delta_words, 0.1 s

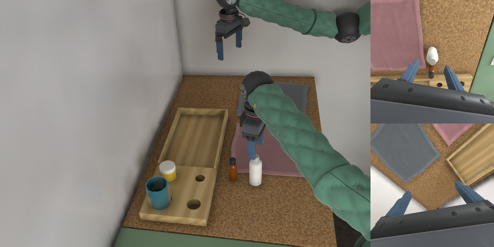R 107 631 1298, 0 100 0, -64 0 -77, 110. L 137 731 841, -1 100 0, -45 0 -89, 62. Base. Camera 875, -6 59 80, 99 10 0

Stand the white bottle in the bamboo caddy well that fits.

R right 0 L down 5 tipaway 0 B500500500
